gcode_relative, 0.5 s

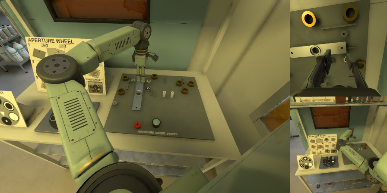R 722 -290 879, -1 0 -100, 76 -65 -1, 43. Base. Camera 226 -38 1310, 59 -32 -74, -48 -88 0

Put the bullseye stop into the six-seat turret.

G91 G1 X2.7 Y-40.9 Z-7.2 A0.3 B-0.2 C5.0 S43.0
